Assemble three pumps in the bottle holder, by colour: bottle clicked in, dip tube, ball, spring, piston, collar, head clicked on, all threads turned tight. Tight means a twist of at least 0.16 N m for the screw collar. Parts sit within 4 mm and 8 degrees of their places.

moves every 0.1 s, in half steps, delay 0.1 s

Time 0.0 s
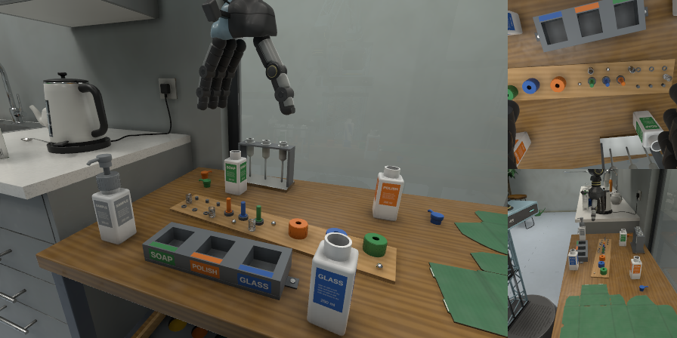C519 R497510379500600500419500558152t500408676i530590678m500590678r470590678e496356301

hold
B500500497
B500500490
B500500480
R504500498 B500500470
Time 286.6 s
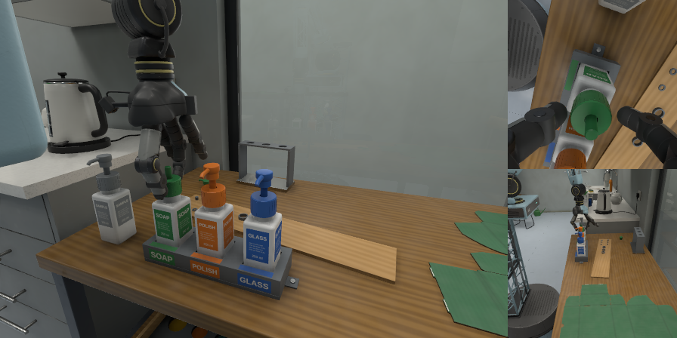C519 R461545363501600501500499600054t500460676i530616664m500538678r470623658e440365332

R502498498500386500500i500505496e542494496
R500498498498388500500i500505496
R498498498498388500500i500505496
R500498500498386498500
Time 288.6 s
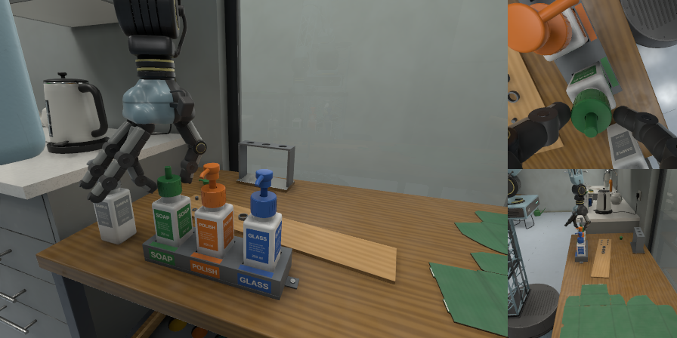C519 R460544363500600500424500435045t500465676i530622660m500533678r470624657e463364330

Rt500499500m500495500
R500502500t500501500m500499500
Rt500505499i500502498m500493498r500498502
R500504500500506500500t500511497i500498502m500487496r500493506
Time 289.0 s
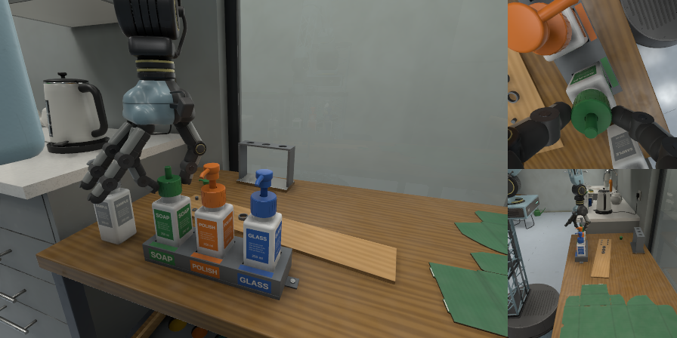C519 R460545363500600500424500435040t500466676i530621660m500529678r470624657e463364330

R500502500500528500500t500513497i500494505m500483495r500493506
R500502500500556500500i500492506r500492506
R500502500500584500500t500512497i500492506r500492506
R500502500500604500500i500494505m500483495r500492506e462502505
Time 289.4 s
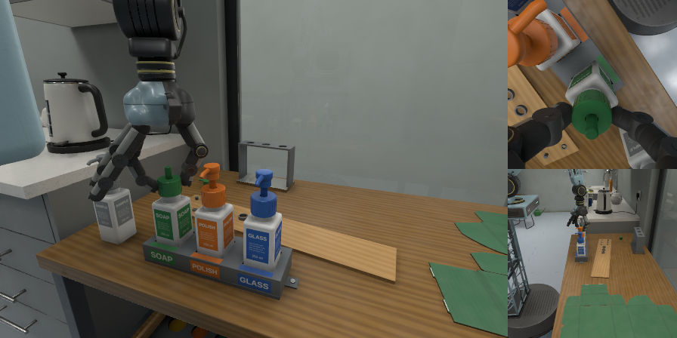C519 R460545363500600500409500458036t500468676i530614666m500528677r470616664e461364331

R500502500500614500500i500493505r500492505
R500502500500616500500i500496503r500492505
R502502500500616502500r500492505
R502502500500614502500r500492505e462504505
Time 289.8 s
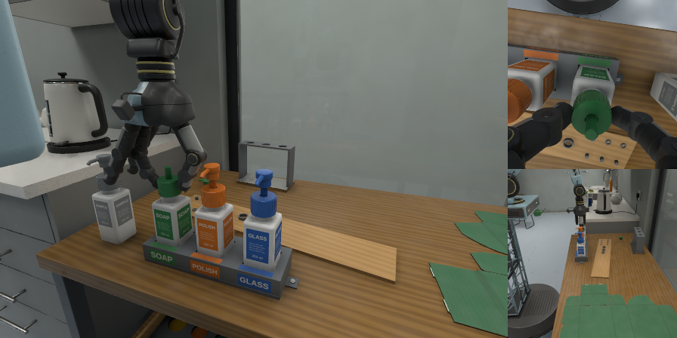C519 R460545363500600500407500537036t500468676i530608671m500528677r470606671e454364332

R502502500500614500500
R500502500500614500500
R500502500500614500500
R502502500500614502500
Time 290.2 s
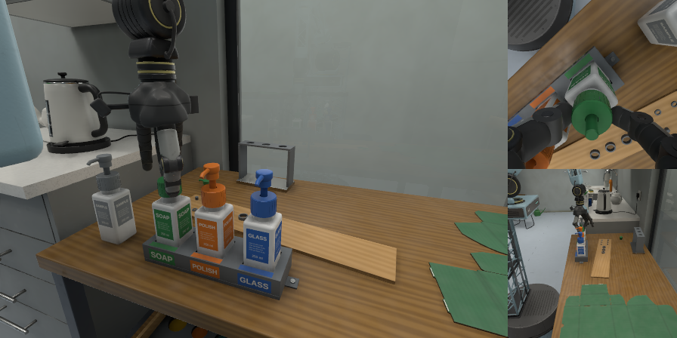C519 R461545363500600500465500594036t500469676i530608671m500528678r470600675e446365332

R500504500500614500500
R502504500500614500500
R502502500500614500500e439516508
R502504500500612500500
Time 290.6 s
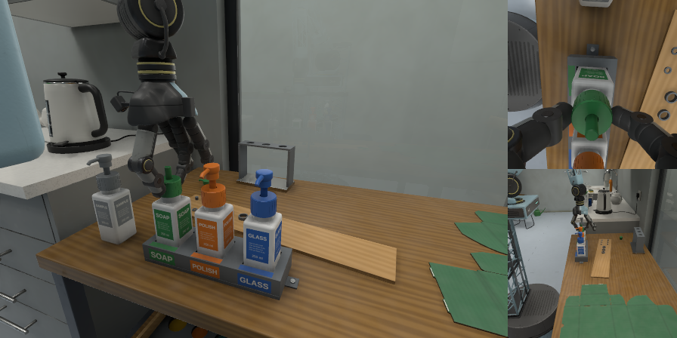C519 R461545363500600500545500589036t500469676i530608671m500528677r470599675e436366333

R502504500500596500500
R502502500500576500500
R502504500500542500500
R500504500500516500500
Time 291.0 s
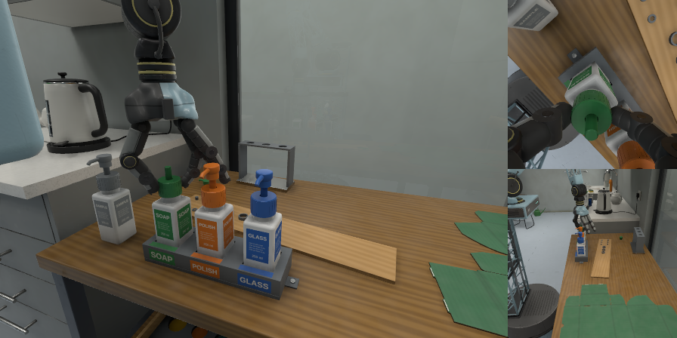C519 R461545363500600500589500545036t500469676i530608671m500527677r470599675e426369334

hold
R502502500
Rt500509498m500488497r500499500
R502504500t500503499m500496499r500499500
Rt500499500m500501500r500501500
Rr500501500
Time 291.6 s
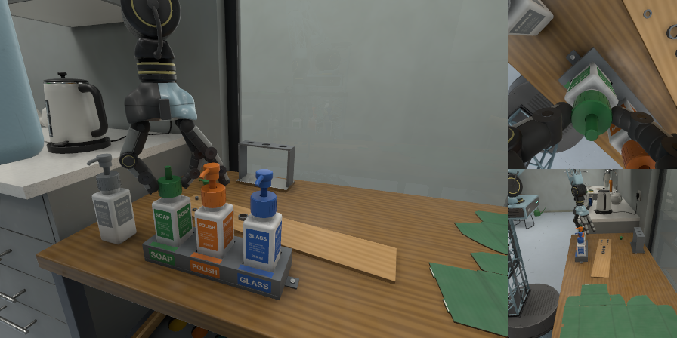C519 R461545363500600500591500542036t500468676i530608671m500528678r470598675e425369334

Rt500499500
Rm500501500
R500502500500494500500t500497500m500503500
R500502500500470500500t500493500i500506496m500508500r500508495e508498501
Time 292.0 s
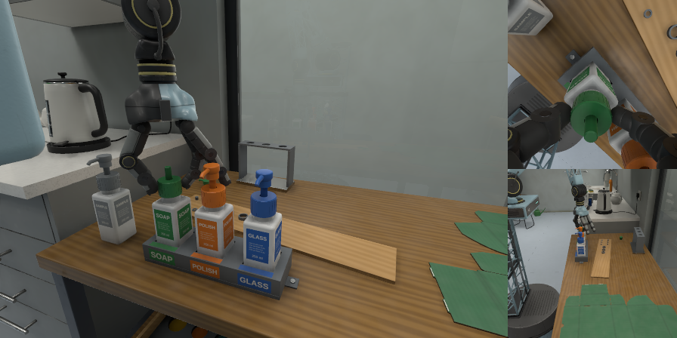C519 R461546363500600500591500543040t500466676i530608671m500529678r470600675e425370335

R500500500500444500500t500493500i500507495r500513492
R500498502500416500500t500496500r500514491
R502496502500396500500t500499500i500506496r500514490
R502496502500386500500i500505496r500512491
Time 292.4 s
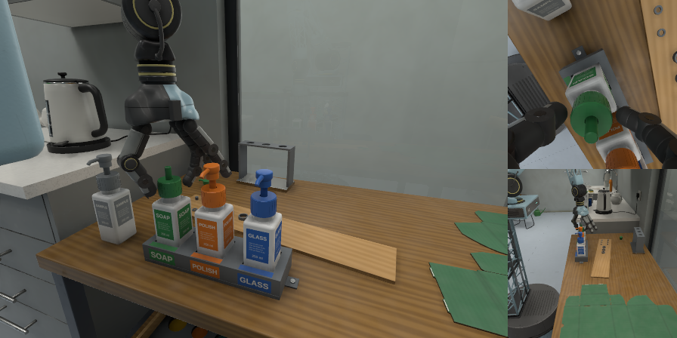C519 R461546363500600500569500572053t500460676i530613667m500537678r470611668e430368335

R500496502500386500500i500506495r500509492
R500498502500386500500i500509493r500506495
R498498502500386500500
R498496502500386500500e537494493
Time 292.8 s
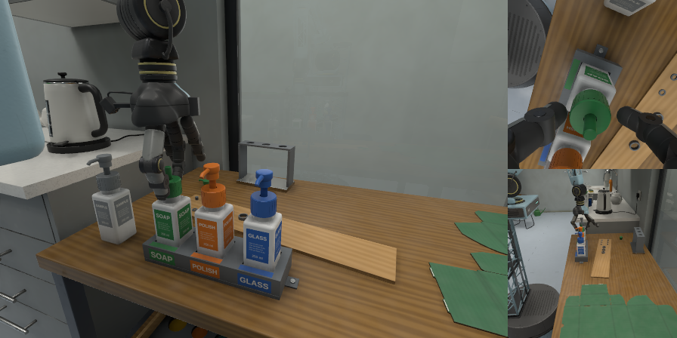C519 R461545363500600500494500600054t500460676i530620661m500537678r470623658e442366333

R498496500500386500500
R498498498500386500500
R500498498500388500500
R500498498500388500500
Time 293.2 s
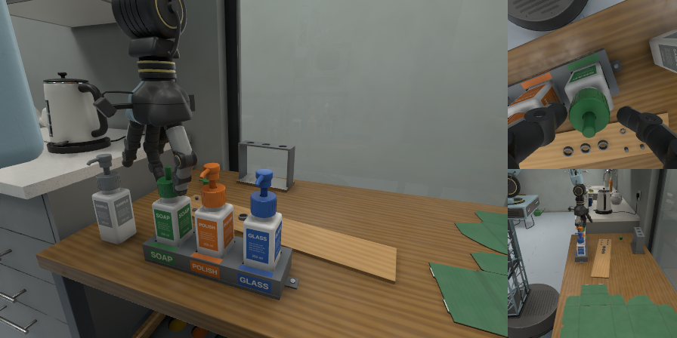C519 R460545363500600500416500554054t500460676i530623658m500537678r470625657e452364332

R498498498500388500500
R500498498500386500500
R500496498502390500500e527498494
R500498498502406500500
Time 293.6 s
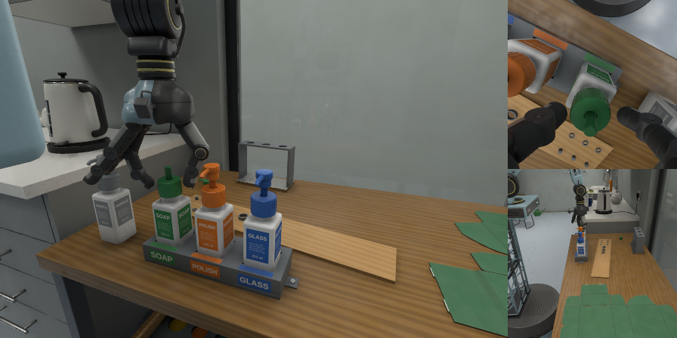C519 R460544363500600500401500485054t500460676i530623658m500537678r470625657e458364331

R500498498500426500500
R502500498500458500500
R502500500500486500500
hold
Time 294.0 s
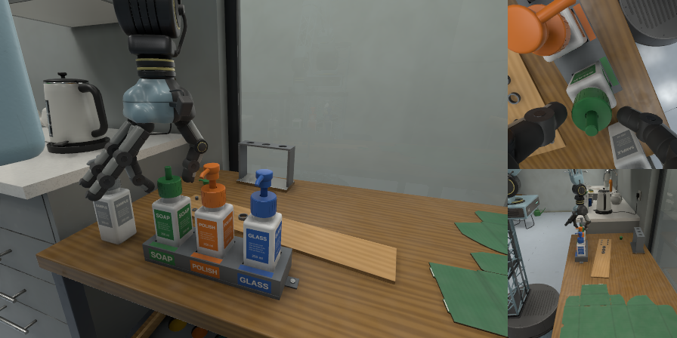C519 R460544363500600500423500436054t500460676i530623658m500537678r470625657e462364330

hold
R500502498t500503500m500497500
R500502498t500505500m500496500
R500504498m500496500
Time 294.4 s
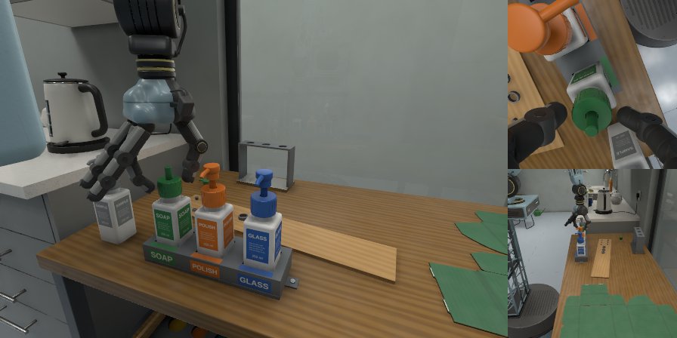C519 R460544363500600500423500436053t500461676i530623658m500537678r470625657e462364330

R500504500t500505500m500496500
Rt500505500m500496500
Rm500496500
R500502500t500499500m500496500
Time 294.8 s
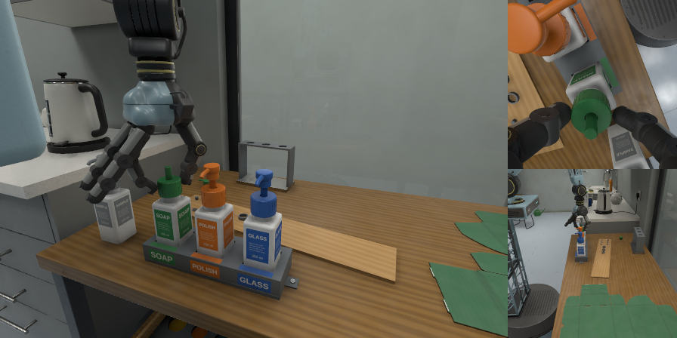C519 R460545363500600500423500436042t500466676i530623658m500532678r470625657e462364331

Rm500496500
Rt500503500m500498500
R500502500500504500500t500508499i500498501m500491498r500497503
R500502500500526500500t500512497i500494505m500485495r500493506
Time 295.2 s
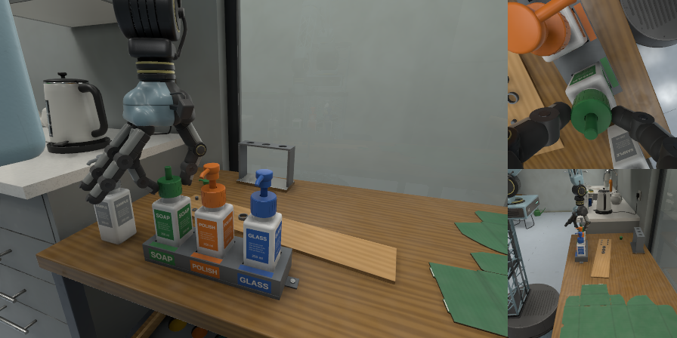C519 R460545363500600500423500436040t500466676i530623658m500529678r470625657e462364331

R500502500500556500500t500512497i500492507m500483495r500491508
R500502500500586500500t500512497i500493505m500482495r500492506
R500502500500604500500i500494504r500492506
R500502500500612500500i500495503r500493505
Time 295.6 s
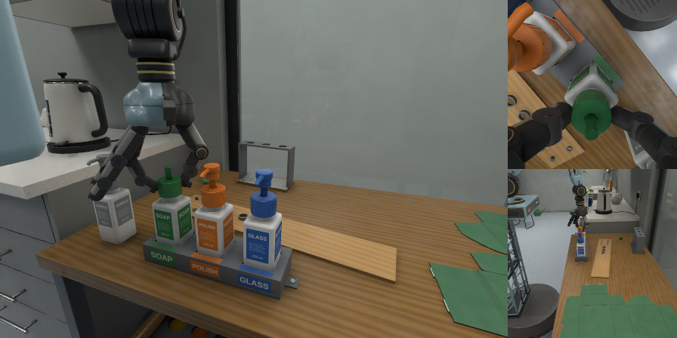C519 R460545363500600500403500477037t500468676i530612667m500528677r470613667e457364332

R500502500500614500500i500493504m500483495
R500502500500614502500i500493504
R500502500500614502500i500492504r500501499e462504505
R502502500500614500500i500493504
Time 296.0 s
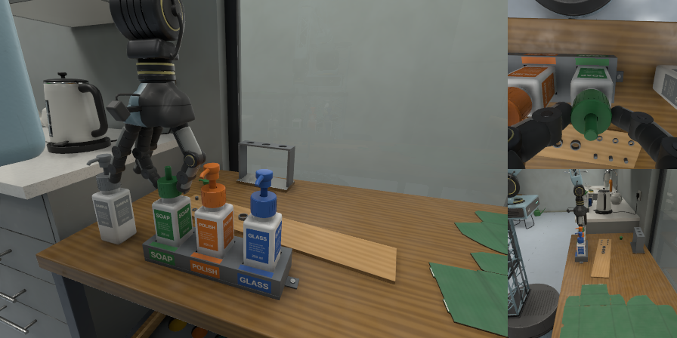C519 R460546363500600500412500547037t500468676i530605671m500528677r470606671e453365332

R500502500500614500500i500494503
R500502500500614500500i500495502
R502504500500614502500
R500504500500614502500i500497501
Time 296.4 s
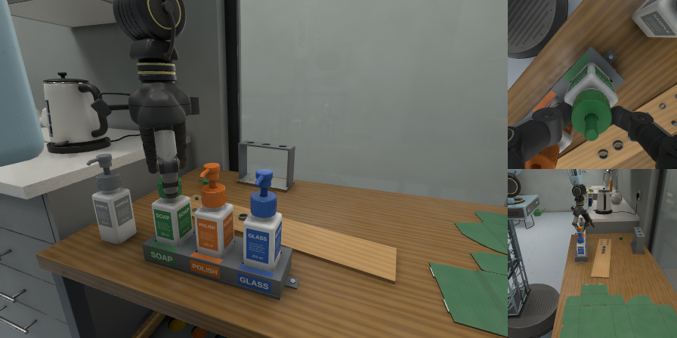C519 R461546363500600500485500599037t500468676i530596675m500528677r470603674e441366333

R502502500500614500500e442514506
R500504500500612500500
R500504500500608500500
R502504498500594500500e446516507
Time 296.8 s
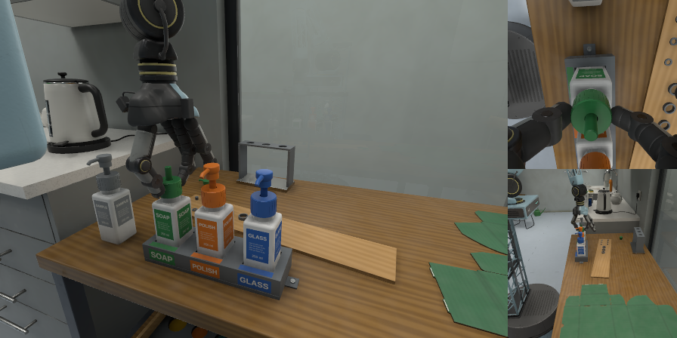C519 R461546363500600500562500579037t500468676i530595676m500528677r470603674e430368334

R500504500500576500500
R500504500500546500500
hold
hold
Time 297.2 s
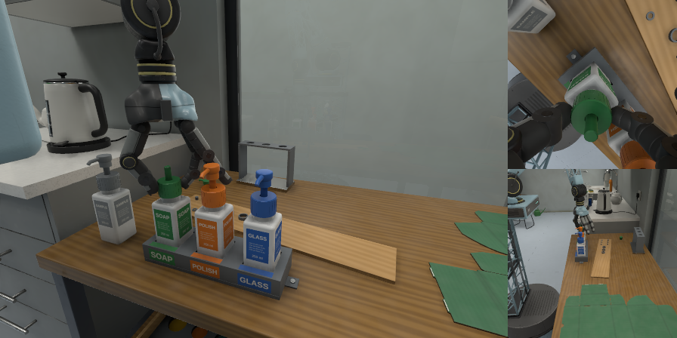C519 R461546363500600500590500543037t500468676i530595676m500528677r470603674e424370335

hold
Rt500510497m500487496r500505497
R500504500t500504499m500495499r500502499
Rt500499500m500500501r500499500
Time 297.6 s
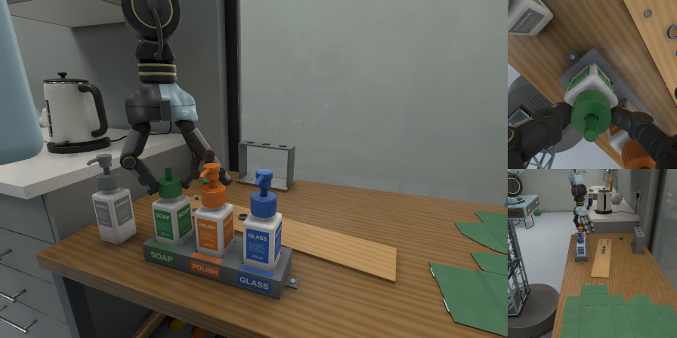C519 R461546363500600500591500542037t500468676i530595676m500528677r470603673e424370335

Rm500501500r500498501
Rt500499500
R502502500500494500500t500499500m500500499r500497502
R502500502500474500500t500497500i500504498m500503500r500501500
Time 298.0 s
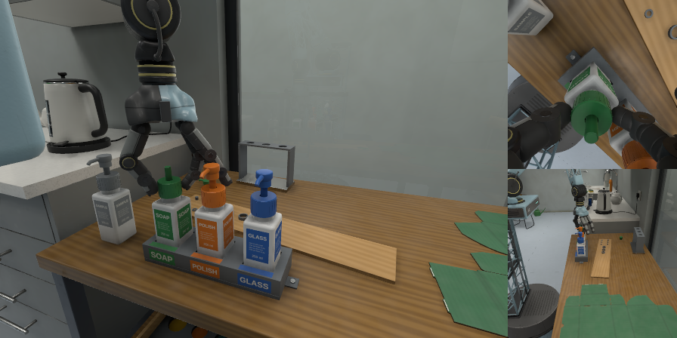C519 R461546363500600500590500543040t500466676i530595676m500530678r470603673e424370335

R502500502500448500500t500493500i500511494m500507500r500509495
R500498502500422500500t500493500i500517491r500514490
R500498502500404500500t500496500i500516490r500511493e542488494
R498498502500396500500t500499500i500515490r500514489
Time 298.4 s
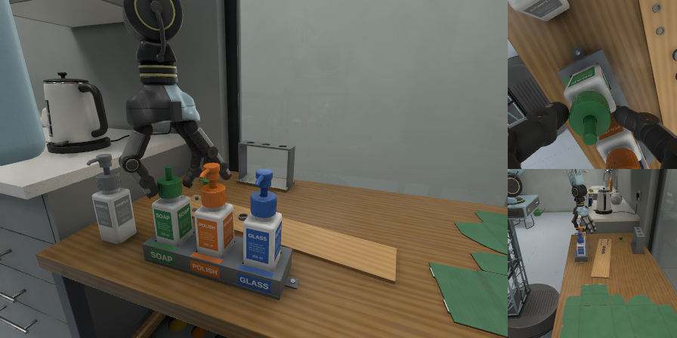C519 R461546363500600500565500576052t500460676i530608669m500536678r470611668e432368335

R498498502500394498500i500512491r500510492
R500496502500394500500t500501500i500509493r500505496
R500498502500394500500i500506495r500505496
R498498502500394500500r500503497
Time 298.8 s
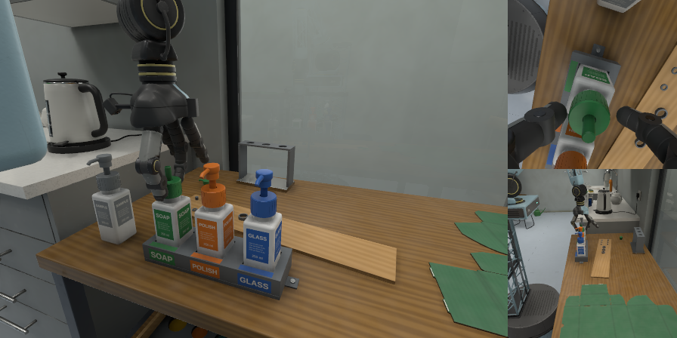C519 R461546363500600500503500600053t500460676i530621660m500537678r470621660e439367334

R498498500500396500500
R498498498500396500500r500503497
R500498498500396500500r500504496
R498498498500396500500e528496496
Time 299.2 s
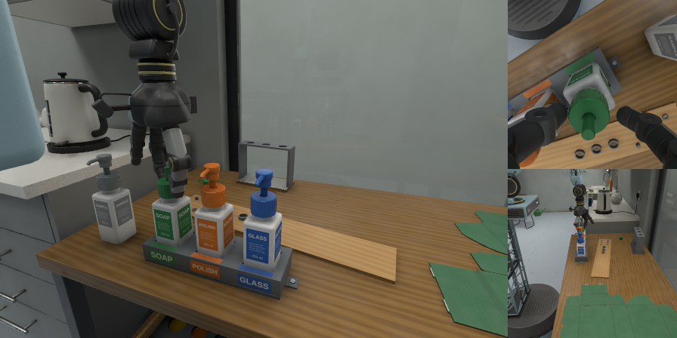C519 R460546364500600500433500574053t500461676i530624657m500537678r470621660e449365333

R498498498500396500500
R498498498500396500500r500503497
R502498498500396500500
R502498498500396500500
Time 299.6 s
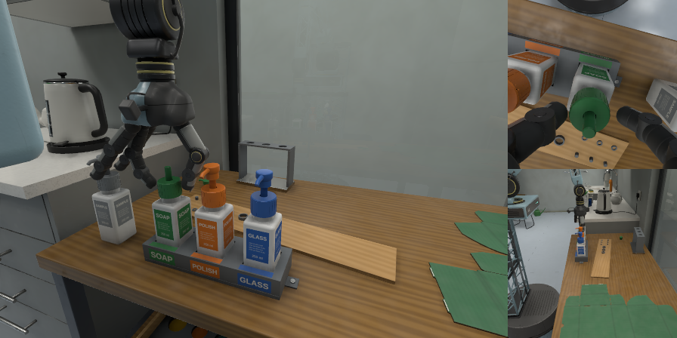C519 R460545363500600500400500507053t500461676i530624657m500537678r470621660e455364332

R500498498500396500500r500503497
R500498498500396500500
R501498496500398500500
R502498498500412500500r500503497e522500495
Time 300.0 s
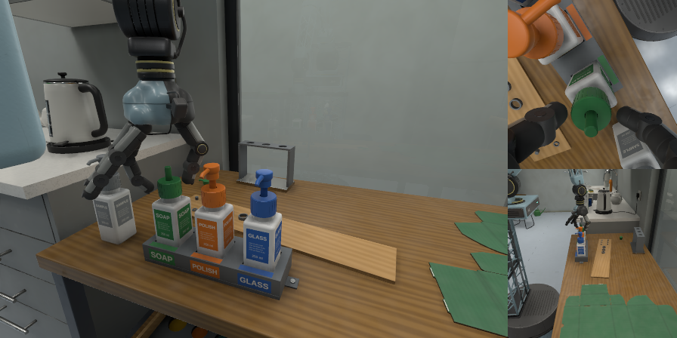C519 R460545363500600500423499436053t500461676i530624657m500537678r470620661e463364330

R502498498502432500500
R500500500502462500500r500503497
R502500500500486500500r500503497
Rr500503497
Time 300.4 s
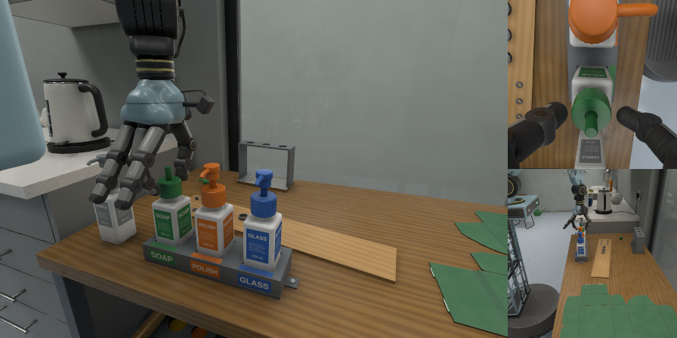C519 R460544363500600500464500407053t500461676i530624657m500537678r470618662e466364330

R500500500r500503497
hold
Rr500505496
Rt500502500m500499500r500509492
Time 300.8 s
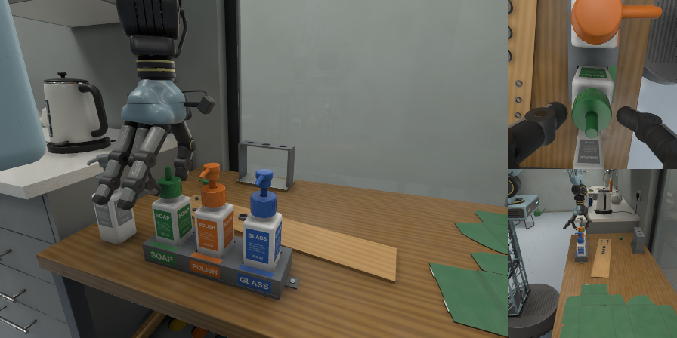C519 R460545363500600500464500407053t500461676i530624657m500537678r470616665e467364330

R500502498t500505500m500496500
hold
R500504500t500505500m500496500
R500504500t500505500m500496500
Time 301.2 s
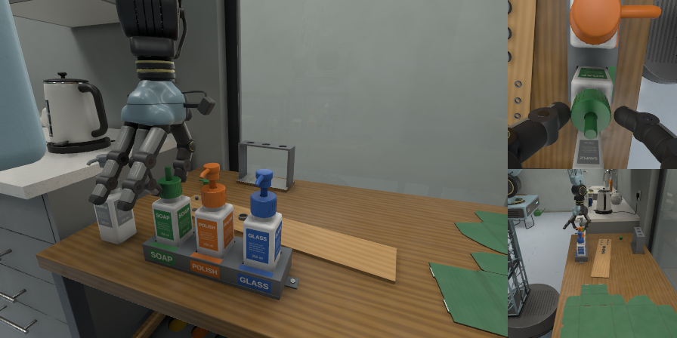C519 R460545362500600500464500407046t500465676i530624657m500534678r470620661e466364330

Rt500505500m500496500
R500502500t500499500m500496500
Rm500496501
Rt500504499i500499501m500495499r500504496
R500502500t500513497i500494505m500486496r500501499
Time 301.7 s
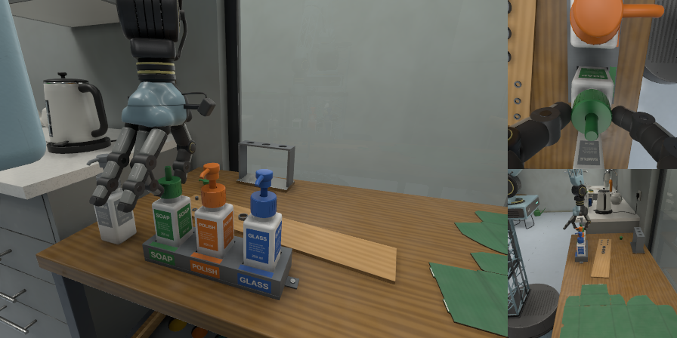C519 R460545363500600500464500407041t500466676i530624657m500530678r470620661e466365330

R500504500500504500500t500518495i500493506m500479492r500497503
R500502500500526500500t500513497i500492506m500484495r500494505
R500502500500554500500t500514496i500492506m500481494r500493505
R500502500500582500500t500516496i500492506m500479493r500493505
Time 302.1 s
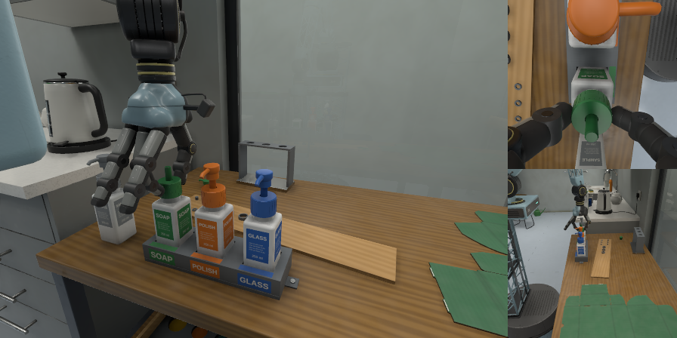C519 R460546363500600500453500412037t500468676i530616664m500528677r470615665e465365331

R500502500500600500500t500518495i500492505m500476492
R500502500500610500500i500492505m500475491r500495503
R500502500500612500500i500492505r500495503
R500502500500610500500i500492505r500495503
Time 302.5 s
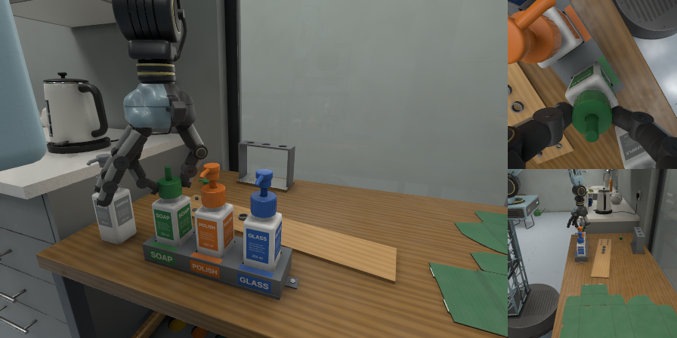C519 R460546363500600500411500455036t500469675i530608669m500528677r470609669e460365332

R500502500500610502500i500492504r500495503
R500502500500610502500
R500502500500610500500i500495502r500497502e461504507
R500502500498610500500
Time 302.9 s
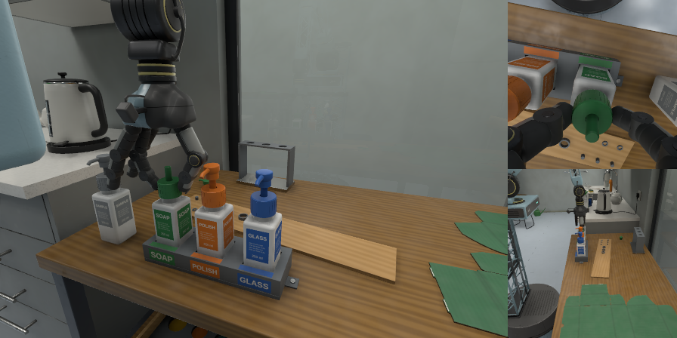C519 R461546363500600500405500532036t500469675i530598675m500528677r470603673e454365332

R500502500500610500500
R500502500500610502500e458506506
R500502500500610500500i500498501r500501499
R500504500500612500500
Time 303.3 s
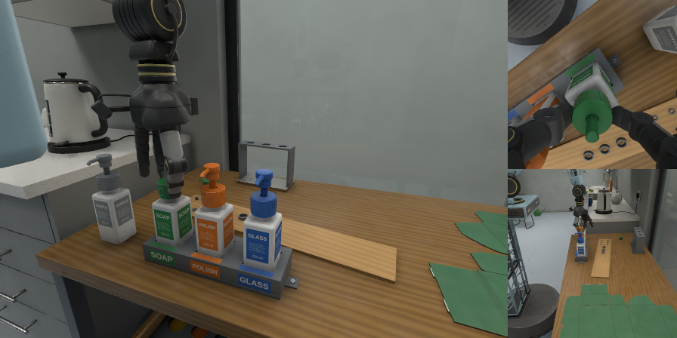C519 R461546363500600500466500594036t500469675i530596676m500528677r470602674e443366334

R500504500500612500500
R502504500500610502500r500498501
R500504500500606500500
R502504500500592500500e448514505
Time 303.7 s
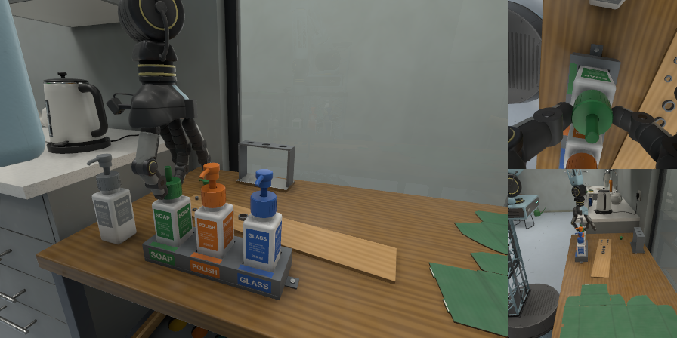C519 R461546363500600500534500594036t500469675i530594676m500528677r470602673e436367334

R500504500500572500500
R500502502500542500500
R502502502r500498501
hold
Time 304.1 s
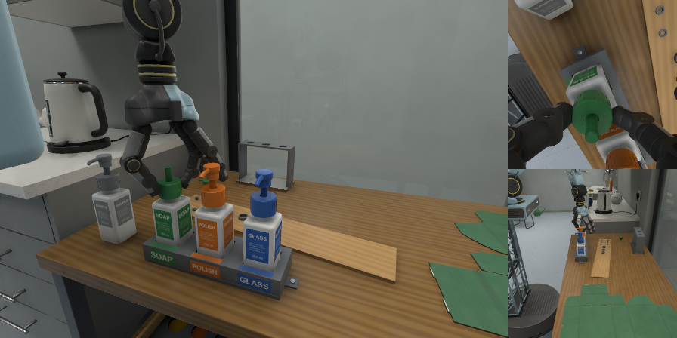C519 R461546363500600500576500565036t500469676i530594676m500529677r470600674e427369335

hold
hold
R500504502t500515496m500478493
Rt500506499m500491498
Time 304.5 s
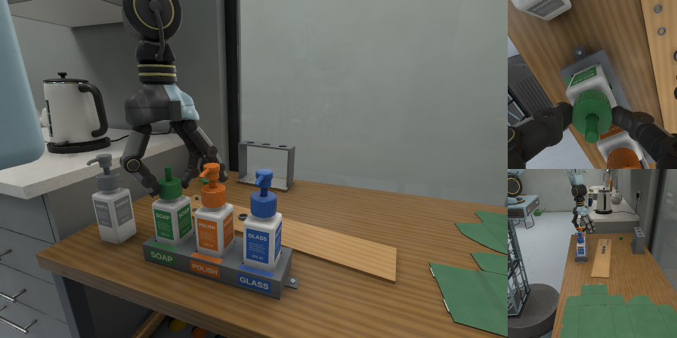C519 R461546363500600500576500564036t500469676i530594676m500529677r470599675e427370335

Rt500499500m500500501
R502506502m500501500
R502506500500502500500
R500498500t500500499
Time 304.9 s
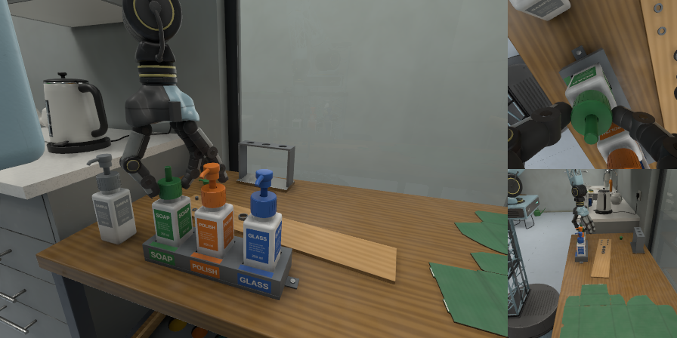C519 R461547363500600500577500564040t500467676i530594676m500530678r470599675e427370335

R500472500t500499500m500502500
R501442504t500495500i500507497m500506500r500506497
R501418520500498500500t500494500i500517491m500507500r500515491
R500408542500496500500i500520488m500505500r500519487
